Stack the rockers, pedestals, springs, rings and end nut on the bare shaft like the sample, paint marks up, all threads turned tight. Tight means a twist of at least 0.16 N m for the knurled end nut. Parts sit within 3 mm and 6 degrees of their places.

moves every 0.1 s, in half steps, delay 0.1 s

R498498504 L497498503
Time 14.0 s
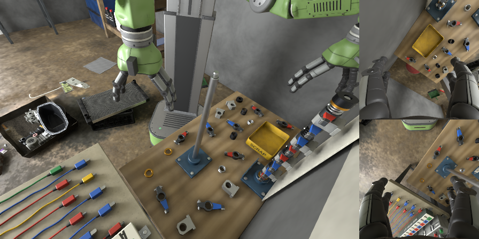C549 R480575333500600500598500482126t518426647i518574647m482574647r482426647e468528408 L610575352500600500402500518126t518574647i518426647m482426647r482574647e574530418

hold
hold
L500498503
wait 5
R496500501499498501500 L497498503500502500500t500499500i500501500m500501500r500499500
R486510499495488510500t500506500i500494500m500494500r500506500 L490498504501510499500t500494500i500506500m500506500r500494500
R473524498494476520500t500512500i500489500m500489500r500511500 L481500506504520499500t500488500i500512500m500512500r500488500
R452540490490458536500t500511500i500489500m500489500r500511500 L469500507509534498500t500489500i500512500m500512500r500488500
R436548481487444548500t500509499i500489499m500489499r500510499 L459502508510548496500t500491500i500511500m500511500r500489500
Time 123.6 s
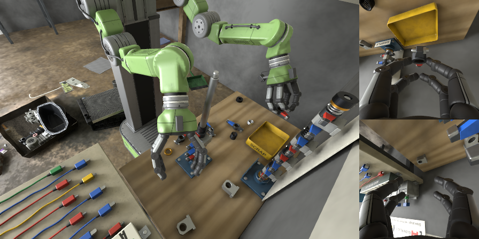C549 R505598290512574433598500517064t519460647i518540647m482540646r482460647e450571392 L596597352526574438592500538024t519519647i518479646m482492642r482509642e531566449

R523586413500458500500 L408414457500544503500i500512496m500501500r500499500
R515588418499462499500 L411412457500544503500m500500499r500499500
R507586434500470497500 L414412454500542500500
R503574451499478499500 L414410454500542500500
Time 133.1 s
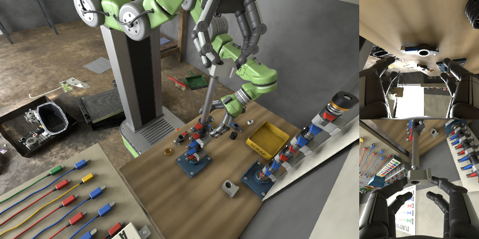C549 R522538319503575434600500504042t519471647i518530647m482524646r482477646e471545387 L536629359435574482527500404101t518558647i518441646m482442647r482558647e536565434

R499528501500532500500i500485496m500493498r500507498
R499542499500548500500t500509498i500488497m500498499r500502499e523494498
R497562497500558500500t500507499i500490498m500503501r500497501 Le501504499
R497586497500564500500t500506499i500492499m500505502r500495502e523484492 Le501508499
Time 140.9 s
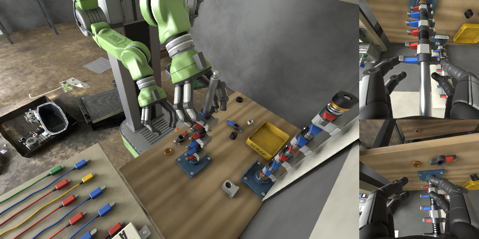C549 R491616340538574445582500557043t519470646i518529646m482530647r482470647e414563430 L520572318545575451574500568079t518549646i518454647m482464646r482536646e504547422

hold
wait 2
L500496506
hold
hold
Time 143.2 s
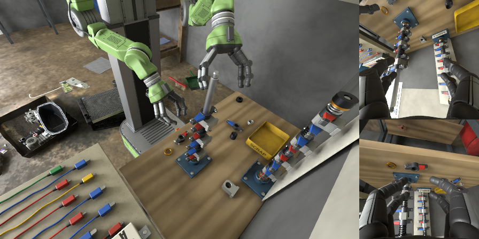C549 R507618358558573463554500584043t519470646i518530646m482530647r482470647e410565424 L539572348505574433600500507101t518558647i518441646m482441647r482558647e517560457

R621486478501500501500 L597566552503542500500
R625488461501516501500 L598564553501542499500
R626494462501536501500 L597562555500540500500
R623502476501550501500 L595562556500540500500
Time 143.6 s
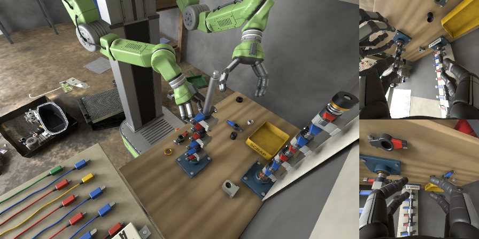C549 R529616354557573463554500584043t519470646i518530646m482530647r482470647e424571411 L556584358487575435598500480101t518558647i518441646m482441647r482558647e522562457

R616510490501558501500 L591562560500542500500
R610516499500560500500 L585562563500542500500
R595522499501554499500 L578568564500542500500
R574528500501542499500 L571570559499540499500
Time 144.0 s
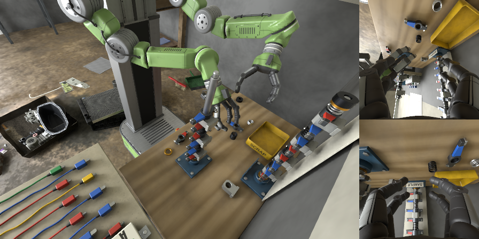C549 R556619350535574442585501553043t519470646i518530646m482530647r482470646e461571400 L577599372465574443586500449101t518558647i518441646m482441647r482558647e539562452

R543532496501526499500 L555572547499532499500
R520530495501512499500 L536566533501524499500
R502520496 L514554515503514497500
R496506498500502500500 L499536501
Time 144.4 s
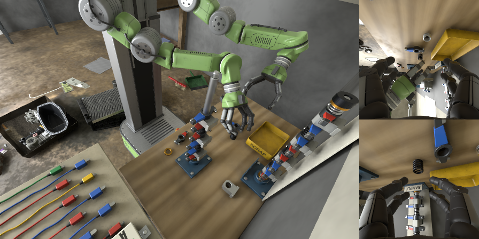C549 R564626349525574438592500538043t519470646i518530646m482530647r482470646e472570399 L587613380454573450573500432101t518558647i518441646m482441647r482558647e549561450

R494500500 L494520500500502497500
hold
hold
hold
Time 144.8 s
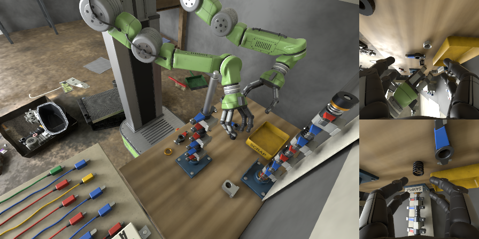C549 R564626349525574437593500537043t519470646i518530646m482530647r482470646e473570399 L587618381453574452571499430101t518558647i518441646m482441647r482558647e550562449

hold
hold
L494498497
R496498498 L493498495
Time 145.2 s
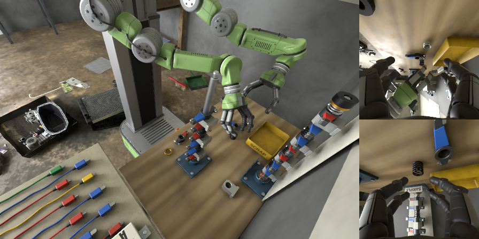C549 R564626349525574437593500537043t519470646i518530646m482530647r482470646e473570399 L587618381453574452571500430101t518558647i518441646m482441647r482558647e550562449

R496498498
hold
R497498500
hold
R497504500t500504500i500496500m500495500r500504500e501486499 Le503486497
R496518501501498499500t500509500i500490500m500490500r500510500
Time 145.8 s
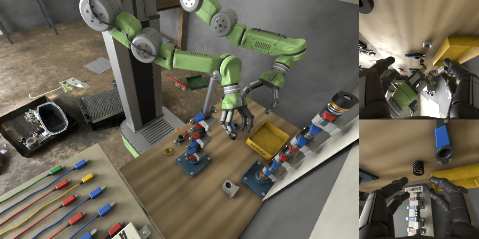C549 R564626348525574437593500537043t519470646i518530646m482530647r482470646e472570399 L587618380453574452571500430101t518558647i518441646m482441647r482558647e550562449

R496528501t500511500i500488500m500488500r500512500
R494532503t500505500i500495500m500496500r500505500
R499518501t500504499i500493498m500492498r500507498
R499510501t500502500i500497500m500496500r500503500
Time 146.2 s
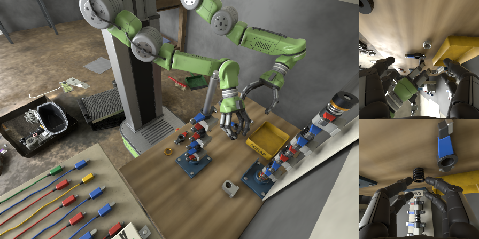C549 R564631349525574438593500538024t519480646i518520647m482520647r482480647e473569399 L587618380453574452571500430101t518558647i518441646m482441647r482558647e550561449

Ri500496499m500496499r500504499
R497502500t500507498i500490497m500491497r500509497
Rt500513495i500482493m500484493r500516493
Rt500513495i500482493r500515494
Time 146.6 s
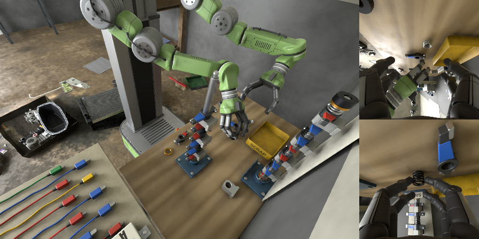C549 R564633349526574438592500538020t519481646i518518646m482512644r482488644e473569399 L587618380453574452571499430101t518558647i518441646m482441647r482558647e550561449

Rt500514495i500480493m500489496r500511496
R497492500
R494476500
R490450495500500500500i500480492
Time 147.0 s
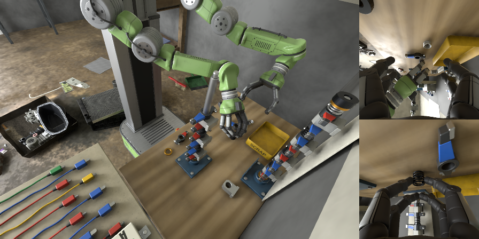C549 R564633349526574438592500538019t519482646i518517646m482506642r482494642e473569399 L587618380453574452571500430101t518558647i518441646m482441647r482558647e550561449

R482422489
R472398485
R464380479
R457370474
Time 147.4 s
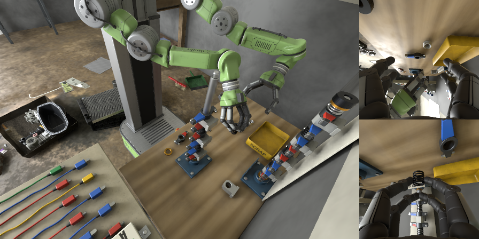C549 R560618347526574438592500538019t519482646i518517646m482506643r482494642e468567399 L587618380453574452571500430101t518558647i518441646m482441647r482558647e550561449

R454366471
R453366473
R450366473
R450366473
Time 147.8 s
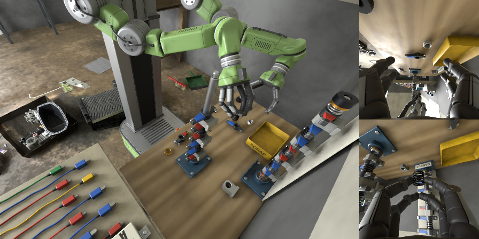C549 R552592342526574439592499539019t519482646i518517646m482506643r482494642e462562398 L587618380453574452571500430101t518558647i518441646m482441647r482558647e550561449

R449368474
R446366474
R446368474e515460484
R446370474e531468477
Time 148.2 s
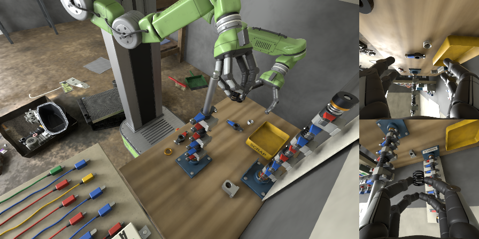C549 R540561335526574438592499539019t519482646i518517646m482506643r482494642e461553396 L587618380453574452571500430101t518558647i518441646m482441647r482558647e550561449

R446376468e537468469 L499498501
R444392460e534470463 Le501500499
R440422450e517472465
R441454448e500482470
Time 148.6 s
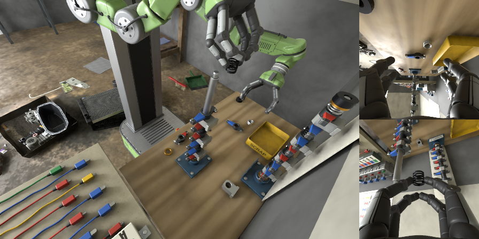C549 R529538328526574438592499539019t519482646i518517646m482506643r482494642e466548389 L587618380453574452571500430101t518558647i518441646m482441647r482558647e550561449

R452478457e494490479
R469490472e495496486
R483496488e499498493
Re503500497
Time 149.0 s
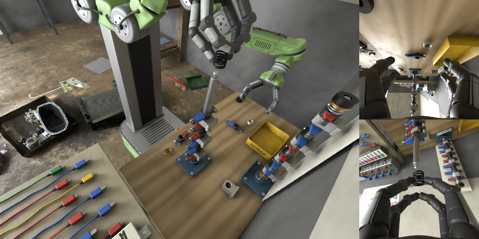C549 R521534320526575439592500538019t519482646i518517646m482506643r482494642e465547386 L587618380453574452571500430101t518558647i518441646m482441647r482558647e550561449

R499500501
hold
R499502501
R500512503
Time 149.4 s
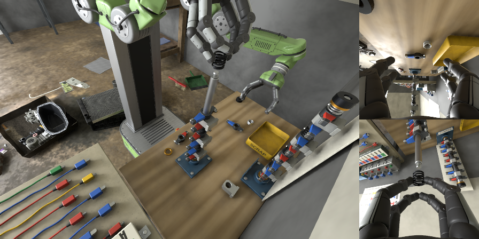C549 R521534320526574438592500538019t519482646i518517646m482506643r482494642e465547386 L587618380453574452571500430101t518558647i518441646m482441647r482558647e550561449

R500520503
R500524503
R499524501
R499524501
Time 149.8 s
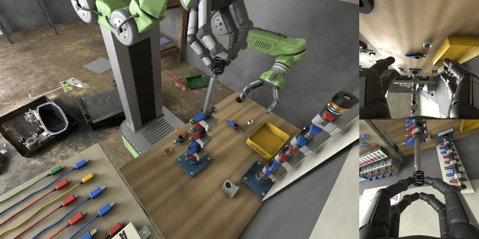C549 R521537320526574438592500538019t519482646i518517646m482506643r482494642e464549387 L587618380453574452571500430101t518558647i518441646m482441647r482558647e550561449

R497526500
R496532501
R497544503
R499562501
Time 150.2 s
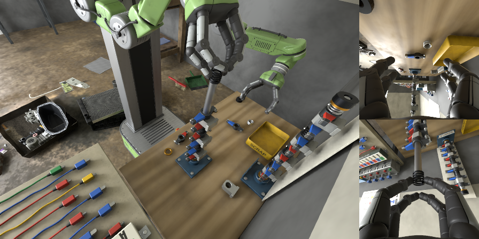C549 R521544320526574438592500538019t519482646i518517646m482506643r482494642e461555389 L587618380453574452571500430101t518558647i518441646m482441647r482558647e550561449

R500576500500500500500
R497580500
R499572501
R499554501
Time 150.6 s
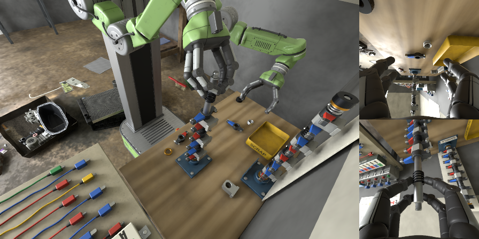C549 R521558320525575438592500538019t519482646i518517646m482506643r482494642e457561392 L587618380453574452571499430101t518558647i518441646m482441647r482558647e550561449

R499532501
hold
hold
R499500501
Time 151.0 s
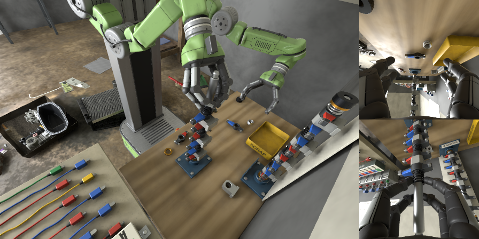C549 R521566320525575438593500538019t519482646i518517646m482506643r482494642e454564394 L587618380453574452571500430101t518558647i518441646m482441647r482558647e550561449

hold
Rt500509497i500488496m500495498r500505498 L492500497
R497498500t500501500i500498500m500499500r500501500 L481508488501498501500
Rt500499500i500501500m500501500r500499500 L466516475
Rt500499500i500501500m500501500r500498500 L446526460
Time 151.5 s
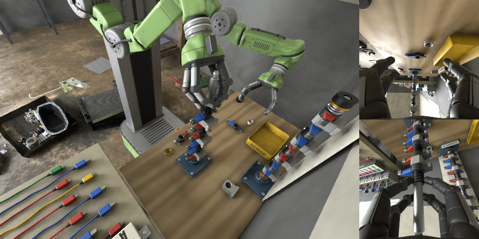C549 R521566320525575438592500538022t519480647i518518647m482507643r482493643e454564394 L583620377453574452572501430101t518558647i518441646m482441647r482558647e548562448

R499492499t500498500i500502500m500502500r500498500 L430534451
R497476500500498500500t500498500i500502500m500503500r500498500 L426536449500498500500
R496454504501492501500t500493500i500507500m500513502r500488502 L435530454
R494430511506480503500t500488500i500512500m500520503r500480503 L453520467499498499500
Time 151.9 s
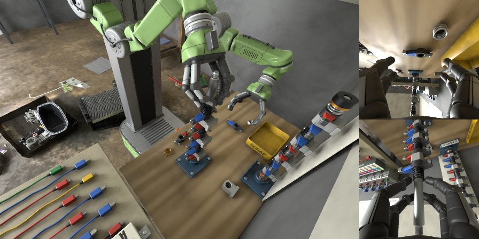C549 R521563320526575439592500539026t519478647i518520647m482509643r482491643e454563393 L571626368453574452572501431101t518558647i518441646m482441647r482558647e543565447

R488412517510466505500i500512500m500520503r500480503 L471512480499498499500
R481404518510454505500m500514502r500486502
R470410512508452506500m500508501r500492501e504444466 L494500500
R456432497504458504500m500504500
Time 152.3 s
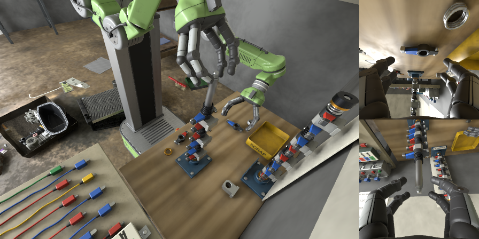C549 R519545323538579451579500561049t519467647i518532647m482530647r482470646e457554389 L566629364454574451573500431101t518558647i518441646m482441647r482558647e539567446

R440464476500466500500
R422506457496472496500
R410538447493474490500m500501500
R409572448493472490500
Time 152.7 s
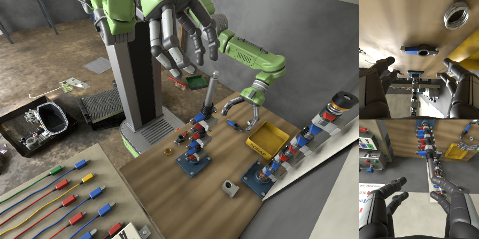C549 R506541318549578461562500579050t519467647i518533647m482532647r482468647e452550385 L566629364454574451573500431101t518558647i518441646m482441647r482558647e539567446

R411592457493472493500
R416604468497476497500
R423602476499482499500
R431590479499490501500
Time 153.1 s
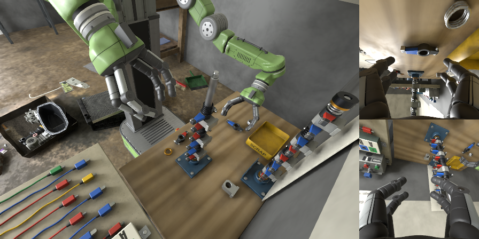C549 R487562308560574470545500589050t519467647i518533647m482533647r482467647e442563388 L566629364454574451573500431101t518558647i518441646m482441647r482558647e539567446

R444570484499496501500
R459548489500498503500
R475530493
R489512497
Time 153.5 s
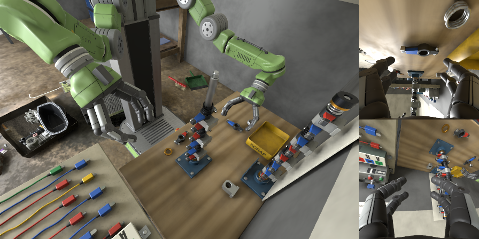C549 R478573306561574472542500591050t519467647i518533647m482533647r482467647e440566389 L566629364454574451573500431101t518558647i518441646m482441647r482558647e539567446

hold
hold
hold
hold
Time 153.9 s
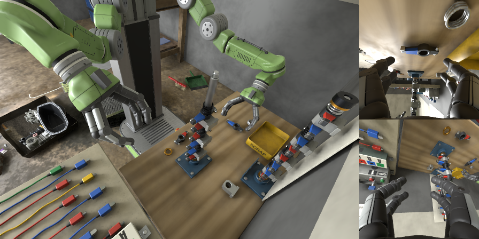C549 R477574305560575471542500591050t519467647i518533647m482533647r482467647e440567389 L566629364454574451573500431101t518558647i518441646m482441647r482558647e539567446

R500498503 L501500501
R501498504 L503500503
hold
hold
hold
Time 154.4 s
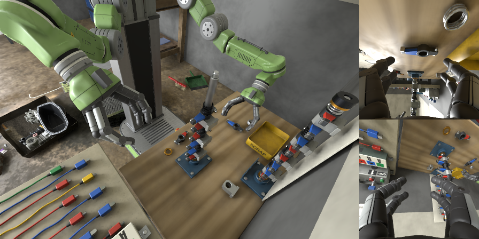C549 R478574305560575471543500591050t519467647i518533647m482533647r482467647e440567390 L566629364454574451573500431101t518558647i518441646m482441647r482558647e539567446

L499514501t500494500i500505500m500504500r500496500
L497528500t500489500i500511500m500510500r500490500
L497530500500498500500t500488500i500513500m500512500r500488500
L500522500i500505500m500510500r500490500
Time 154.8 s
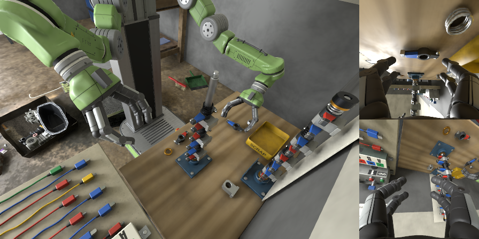C549 R478574305560575471543500591050t519467647i518533647m482533647r482467647e440567390 L566632364454574451573500431091t518553647i518446646m482445647r482555647e540567445

L499514501t500499500i500505500m500505500r500495500
Lt500502501i500510500m500508500r500492500
Lt500487500i500531496m500526496r500474496
Lt500472496i500547488m500543488r500457488
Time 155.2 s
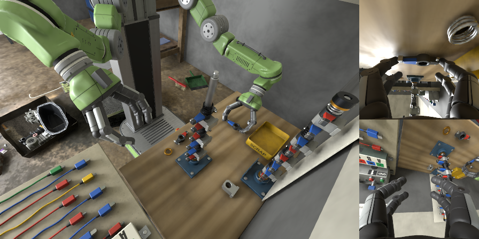C549 R478574305560575471543500591050t519467647i518533647m482533647r482467647e440567390 L566635364454574451573501432081t518549647i518451646m482455647r482544647e540568445

Lt500470495i500544489m500537489r500463489
L500498500t501473496m500521493r500479493
L500484500499498499500t501476497i500533495m500495504r500505504
L496464498499496499500t500483499i500525498m500485507r500515507
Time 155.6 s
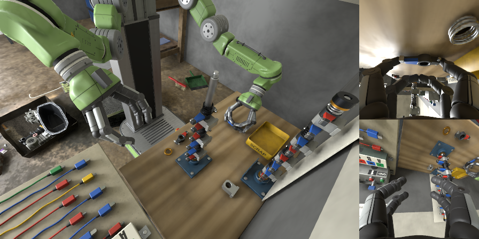C549 R478574305560575471543500591050t519467647i518533647m482533647r482467647e440567390 L566635364454574451573501432076t518548647i518456646m482494638r482506638e540568445

L487438495499488499500t500486499i500520498m500482506r500518506
L475418491500480500500t500489500i500517499m500484504r500516504
L462402486500470500500t500491500i500515499m500488502r500512502
L455392481499464501500t500492499i500513499m500491501r500509501
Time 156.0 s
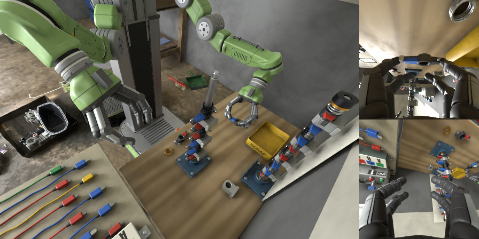C549 R478574305560575471543500591050t519467647i518533647m482533647r482467647e440567390 L563622362461575447581500441078t519549647i518455647m482475645r482525645e531567451

L451390477499460501500t500493500i500512500m500494501r500506501
L449388474499458501500t500493500m500495501r500505501
L446392471499460501500t500494500i500511499
L443392468499460501500m500497500r500503500
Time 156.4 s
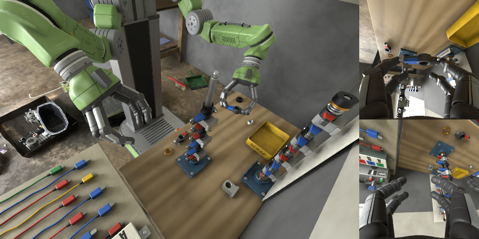C549 R478574305560575471543500591050t519467647i518533647m482533647r482467647e440567390 L553599357479575437594499467078t519549646i518455647m482467646r482533646e521565458

L442392469499462501500i501510499
L439392472499464501500m500498500r500502500
L439390475499464501500t500494500i501509500
L440388476499466501500
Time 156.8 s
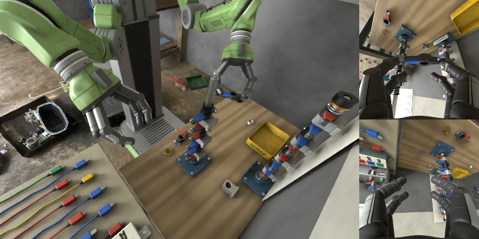C549 R478574305560575471543500591050t519467647i518533647m482533647r482467647e440567390 L543579351494574433600499491079t519550646i518455647m482465646r482535646e517561458

L440388474499464501500m500499500r500501500e489466453
L442392469500462500500e487466433
L444396460500460500500e479460413
L445404447500456503500e469450398
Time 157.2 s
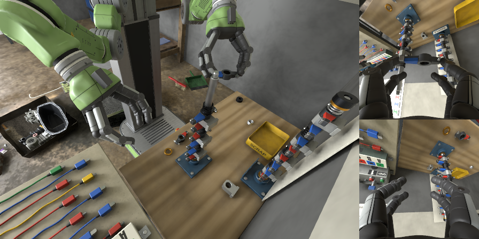C549 R478574305560575471543500590050t519467647i518533647m482533647r482467647e440567390 L531557345512574434598499517079t519550646i518455647m482464646r482536646e515554449

Re500506497 L452418430500452503500
L459432421500450500500
L472454422500456500500
L483472431499464501500
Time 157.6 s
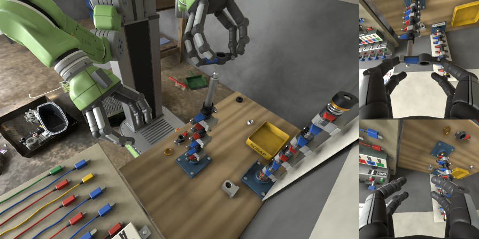C549 R478574305560575471543500590050t519467647i518533647m482533647r482467647e440568389 L522540331533575442587500549079t519550646i518455647m482464646r482536646e507541428

L493488452499474501500
L498494469497482500500
L501498486
hold
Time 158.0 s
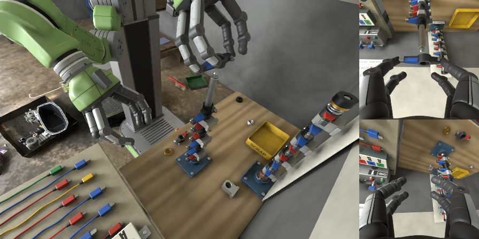C549 R478574305560575471543500590050t519467647i518533647m482533647r482467647e440568389 L520536319544575450575500566079t519550646i518455647m482464646r482536646e503530415

L501500504
hold
hold
hold
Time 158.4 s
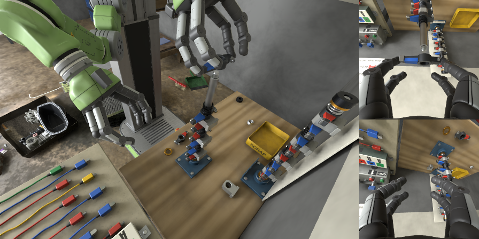C549 R478574305560575471543500591050t519467647i518533647m482533647r482467647e440567389 L520536319545574450575500567079t519550646i518455647m482464646r482536646e502530415

hold
L501500504
hold
L501498504
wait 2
